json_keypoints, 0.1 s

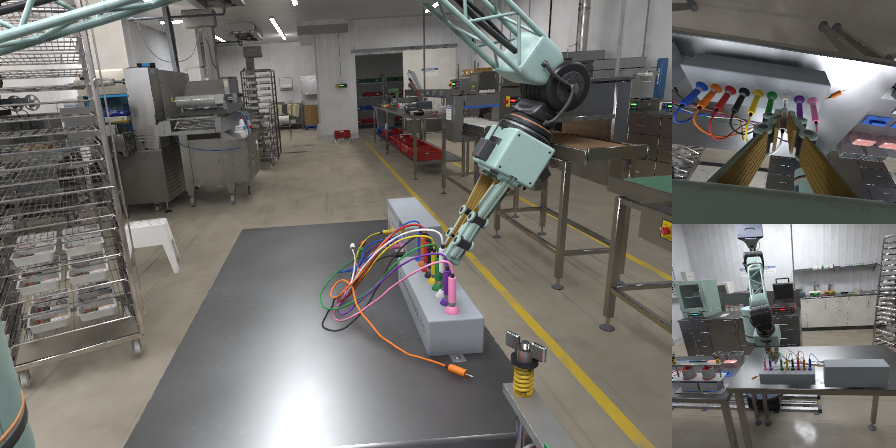R 323 -809 167, -1 52 -86, -100 -1 1, 12. Base. Camera -520 -578 473, 96 -1 -27, -3 -100 -6
{"arm": {"points": [324.3, -870.4, 269.5, 339.5, -808.5, 166.6, 307.1, -808.7, 166.8]}, "base": [0.0, 0.0, 0.000]}

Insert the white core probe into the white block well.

{"arm": {"points": [324.1, -869.6, 243.0, 333.3, -808.6, 139.7, 313.3, -808.7, 139.7]}, "base": [-0.1, 0.0, 0.000]}
